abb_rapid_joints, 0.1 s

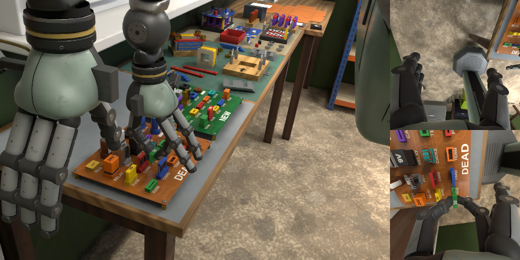R joints 100 9 -110 103 -69 10 5, 429 12 78, -9 1 -100, -100 3 9, 0, tips 0 -10 144, 23 80 144, 0 7 146, -23 87 142. L joints 135 55 -125 133 -76 20 -107, 400 270 215, 0 0 -100, 0 -100 0, 126, tips 0 76 145, 23 -74 147, 0 -74 147, -23 -74 147. Torso joints 658. Base. Camera 179 535 471, 27 -82 -51, -93 -36 8
T_ROB_R: MoveAbsJ [99.6,8.6,-110.0,103.0,-69.1,9.9,5.4], vmax, fine, tool0;
T_ROB_R: g_MoveTo 0.0;
T_ROB_R: Set_thumb [0.0,-10.1,144.0];
T_ROB_R: Set_index [23.0,80.2,144.5];
T_ROB_R: Set_middle [0.0,7.1,146.2];
T_ROB_R: Set_ring [-23.0,86.5,141.6];
T_ROB_L: MoveAbsJ [134.9,54.8,-125.4,132.9,-75.7,19.8,-107.1], vmax, fine, tool0;
T_ROB_L: g_MoveTo 126.1;
T_ROB_L: Set_thumb [0.0,75.7,144.9];
T_ROB_L: Set_index [23.0,-74.0,146.6];
T_ROB_L: Set_middle [0.0,-74.0,146.6];
T_ROB_L: Set_ring [-23.0,-74.0,146.6];
Set_torso [658.1];
Set_base [0.0,0.0,0.0];

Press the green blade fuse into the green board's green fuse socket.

T_ROB_R: MoveAbsJ [102.9,15.6,-112.2,107.7,-68.2,11.5,2.6], vmax, fine, tool0;
T_ROB_R: Set_thumb [0.0,21.7,122.3];
T_ROB_R: Set_index [23.0,79.6,144.7];
T_ROB_R: Set_middle [0.0,-37.4,107.5];
T_ROB_R: Set_ring [-23.0,88.6,140.2];
T_ROB_L: MoveAbsJ [134.9,54.7,-125.3,132.9,-75.7,19.8,-107.0], vmax, fine, tool0;
Set_base [0.0,0.1,0.0];
